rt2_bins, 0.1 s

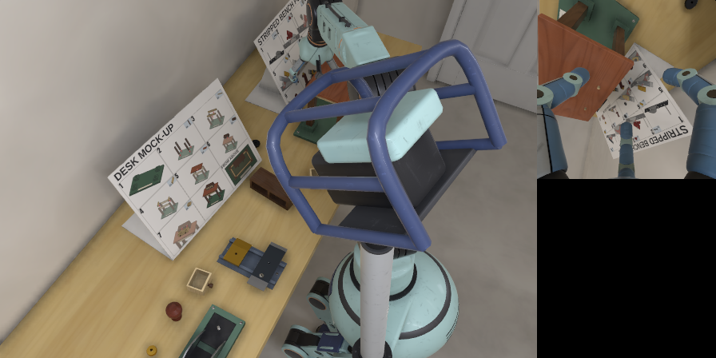R 330 -372 270, 17 -26 -95, 98 5 17, 95, tips 0 -56 147, 48 28 146, -48 28 147. Base. Camera -52 607 1167, 28 -52 -80, -88 -47 1

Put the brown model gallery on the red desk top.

0 127 136 126 131 126 114 83 128 128 128 128 128 128 128 128 128 128 128 128
